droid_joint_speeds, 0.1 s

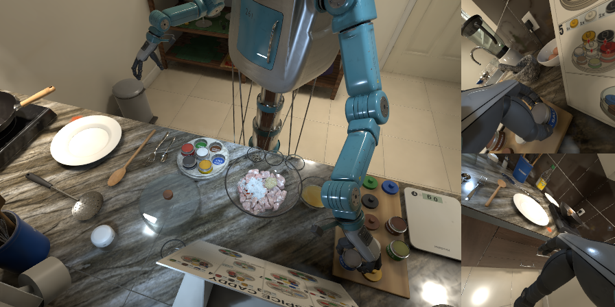R joints -13 41 7 109 35 -58 9, 383 -405 103, 0 0 -100, 100 0 0, 96, tips 15 -12 123, 21 106 124, 4 106 125. L joints 11 40 9 66 1 -81 84, 340 663 72, 0 0 -100, 20 -98 0, 43, tips 16 -19 124, 24 -77 126, 6 -78 125. Torso joints 495. Base. Camera 728 645 796, -38 -50 -78, -79 61 -1

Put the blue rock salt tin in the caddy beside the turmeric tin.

[0.02, 0.00, -0.01, -0.02, 0.00, 0.00, 0.00, 0.00, 0.000, 0.000, 0.000, 0.000, 0.000, 0.000, 0.000, 0.000, 0.000, -0.28, 0.14, -0.04, 0.66, 0.27, -0.06, -0.34, 0.70, 0.000, 0.000, 0.000, 0.000, 0.000, 0.000, 0.000, 0.000, 0.000, 0.000, 0.000, 0.000, 0.00]
